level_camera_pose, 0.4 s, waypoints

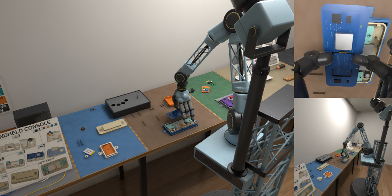R 199 1044 1421, 0 100 -1, 46 -1 -89, 36, tips 0 -31 158, 30 95 176, 0 28 160, -30 106 172. Base. Camera 1115, -1 55 84, 100 3 0
R550761605500600499546499411036t500500500i500500500m500500500r500500500 B500500500

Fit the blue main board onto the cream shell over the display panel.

R549762600500600499547499412021t500504499m500495498r500503498
